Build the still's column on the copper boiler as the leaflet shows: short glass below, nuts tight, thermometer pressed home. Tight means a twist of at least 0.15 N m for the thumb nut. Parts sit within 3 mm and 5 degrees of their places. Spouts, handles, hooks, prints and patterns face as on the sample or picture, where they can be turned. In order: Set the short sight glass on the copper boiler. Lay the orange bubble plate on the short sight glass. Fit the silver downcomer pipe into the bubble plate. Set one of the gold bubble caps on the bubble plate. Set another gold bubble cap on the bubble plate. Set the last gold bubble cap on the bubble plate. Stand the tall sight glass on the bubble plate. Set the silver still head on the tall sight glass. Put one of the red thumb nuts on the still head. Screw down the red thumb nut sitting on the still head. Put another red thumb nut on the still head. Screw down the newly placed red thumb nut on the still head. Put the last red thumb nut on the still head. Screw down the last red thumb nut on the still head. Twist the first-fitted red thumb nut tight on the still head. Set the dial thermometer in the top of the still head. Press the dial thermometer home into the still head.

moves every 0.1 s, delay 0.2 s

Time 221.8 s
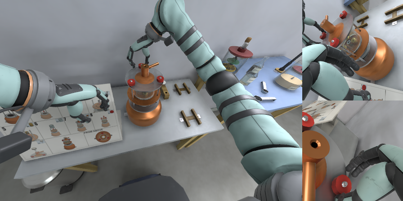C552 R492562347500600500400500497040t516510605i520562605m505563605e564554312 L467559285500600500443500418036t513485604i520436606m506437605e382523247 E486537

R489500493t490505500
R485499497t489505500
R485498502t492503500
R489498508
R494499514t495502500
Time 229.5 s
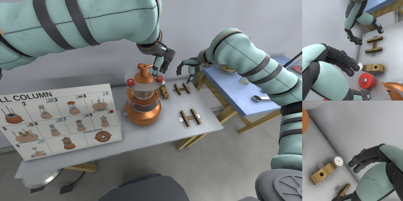C552 R544573343500600500457500590055t513505604i520573605m506573605e615552286 L512555326500600499443499418035t513484604i520437606m506437605e429523282 E486537

hold
hold
hold
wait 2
R498498498
hold
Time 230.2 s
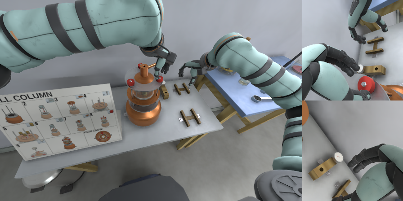C552 R546575343500600500457500590055t513505604i520573605m506573605e617552285 L513557327500600500443500418035t513484604i520437606m506437605e430524282 E486537

hold
L499504499
L499509498
L499510498
L499509500
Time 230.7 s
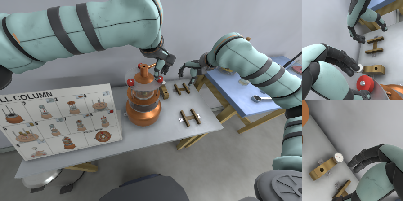C552 R546575343500600500457500590055t513505604i520573605m506573605e616552285 L513558327500600500443500418035t513484604i520437606m506437605e430525282 E486537

L498505506
L497500513
L498498515
L500498515t499496500
L505498514t499493500
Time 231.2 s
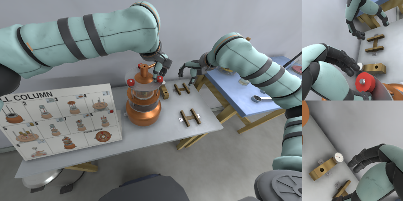C552 R546575343500600500457500590055t513505604i520573605m506573605e617552285 L512562331500600500443500417039t514489605i520437606m506437605e430528283 E486537

L511499511t499491500
L516499504t501491500
L517498497t502493499
L514497489
L509498484t501501500
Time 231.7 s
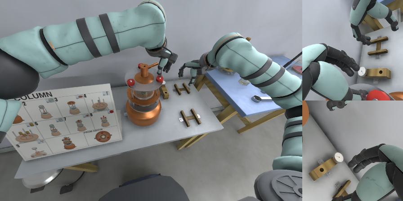C552 R546575343500600500457500590055t513505604i520573605m506573605e617552284 L517562337500600499443499418032t511482605i520437606m506437605e437529284 E486537

L501498483t500504501
L494498484
L489498488t500504500
L486499492t499505500
L485499497t497507500
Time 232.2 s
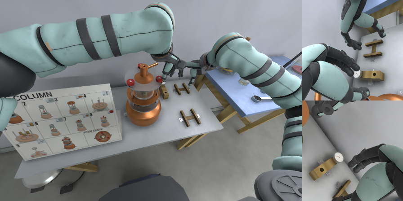C552 R546575343500600500457500590055t513505604i520573605m506573605e616552285 L519562329500600500443500418030t514480605i520437606m506437605e437527284 E486537

L485499501t494510501
L488499502t491512501
Lt488512501
Lt486512501
Lt485511500
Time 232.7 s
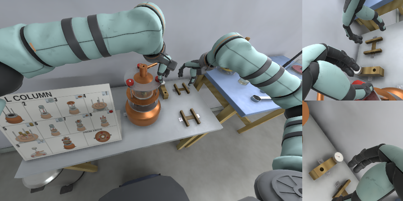C552 R545575343500600500457500590055t513505604i520573605m506573605e615552285 L514562329500600500444500417030t522480604i520437606m506437605e431527284 E486537

Lt484511500
Lt482510499
Lt484509499
Lt483507499
L495499503t488500498
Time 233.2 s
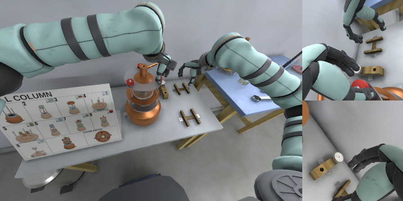C552 R545575343500600500457500590055t513505604i520573605m506573605e615552285 L514562329500600500444500417039t516489605i520437606m506437605e431527284 E486537

L494498505t503494500
L496498508t508492501
L498498511t509493501
L502498512
L508499511t503497500
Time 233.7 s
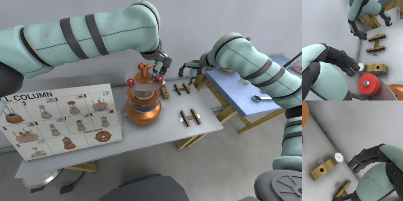C552 R546575343500600500457500590055t513505604i520573605m506573605e616552285 L512562333500600500443500418037t509487604i520437606m506437605e431528283 E486537

L514499506t503497500
L517498499t503497500
L515498491t504498500
L511498485
L504498483t502501500
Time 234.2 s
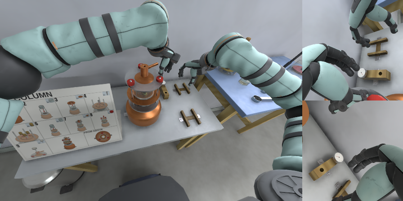C552 R546575343500600500457500590055t513505604i520573605m506573605e616552285 L519562336500600500443500418033t512482604i520437606m506437605e439529284 E486537

L496499482t500502500
L490499486t499502500
L487498491t498502500
L486498497t497502500
L486498501t495505501
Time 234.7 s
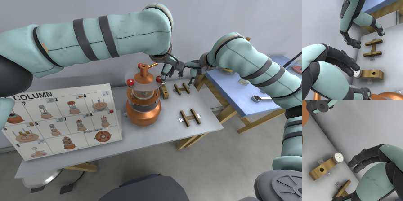C552 R546575343500600500457500590055t513505604i520573605m506573605e616552285 L518562329500600500444500417031t516481604i520437606m506437605e436527284 E486537

L486499505
L485499508t491509501
L486498512t486509501
L490499516t483507500
L496499518t476503500
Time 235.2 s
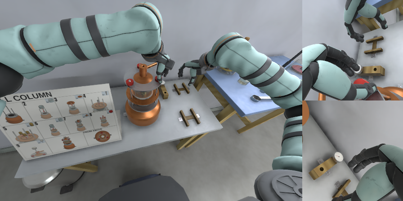C552 R545575343500600500457500590055t513505604i520573605m506573605e615552286 L513562331500600500444500417034t527484604i520437606m506437605e430528284 E486537

L501499518t473497499
L506499514t470489499
L509499509t469480499
L510499502t470475499
L509499496t473471498
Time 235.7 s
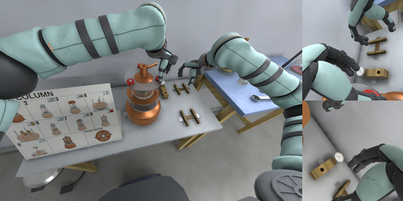C551 R545575344500600500457500590055t513505604i520573605m506573605e615553287 L517562336500600500444500417056t526506603i520437606m506437605e436529286 E486537

L503499492t478467496
L496499489t484466494
L489498490t488468492
L484498494t491475492
L482498500
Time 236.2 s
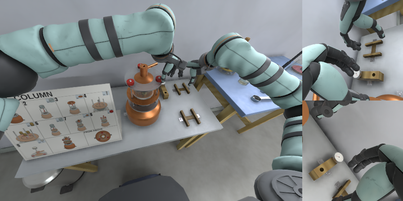C552 R545575344500600500457500590055t513505604i520573605m506573605e616553286 L520562330500600500444500417035t509484604i520437606m506437605e437528285 E486537

L482498505500501501500t489490496
L485498507t487495497
L488498507t484499498
Lt482503499
Lt480506500
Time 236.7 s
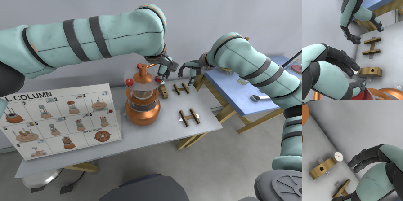C552 R545575344500600500457500590055t513505604i520573605m506573605e615553286 L515562328500600499444500417018t518468601i520437606m506437605e431528284 E486537

L490498506t478509500
L484498510t476511500
L476498516t474514500
L475498521t470516499
L478499523t462516498
